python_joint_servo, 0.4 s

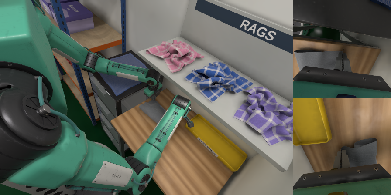R joints 26 11 -31 80 18 -85 -73, 633 -137 826, 21 4 -98, -96 -19 -21, 2. L joints 32 13 -51 82 22 -87 -33, 601 79 825, 20 4 -98, 96 19 20, 2. Torso joints 791. Base. Camera 188 -430 1575, 38 54 -76, 87 -48 9
right.servo_j([0.447, 0.186, -0.542, 1.399, 0.315, -1.490, -1.274])
right.gripper.move(0.002)
left.servo_j([0.559, 0.231, -0.885, 1.423, 0.391, -1.519, -0.582])
left.gripper.move(0.002)
torso.move(0.791)
base.move(0.000, 0.000, 0.000)

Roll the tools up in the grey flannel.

right.servo_j([0.450, 0.186, -0.541, 1.395, 0.317, -1.490, -1.276])
right.gripper.move(0.016)
left.servo_j([0.559, 0.231, -0.885, 1.424, 0.391, -1.520, -0.582])
left.gripper.move(0.014)
